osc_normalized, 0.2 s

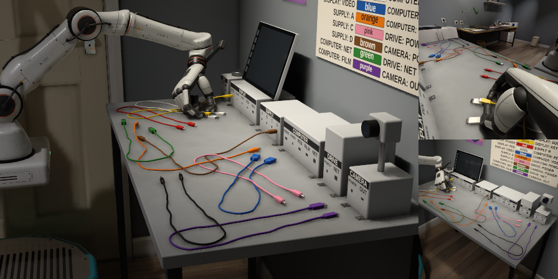R 698 -91 798, 29 -46 -84, -86 -52 -2, 0, tips 25 51 154, 26 81 156, 9 62 95, -14 59 84, -30 58 76. Base. Camera 262 -1905 1327, 23 92 -31, 97 -24 -1

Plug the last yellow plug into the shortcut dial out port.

[0.001, -0.001, 0.061, 0.000, 0.000, 0.000, 1.00, 0.000, 0.000, 0.000, 0.000, 0.000, 0.000, 0.000, 0.000, 0.000, 0.000, 0.000, 0.000, 0.000, 0.000, 0.000, 0.000, 0.000, 0.000]
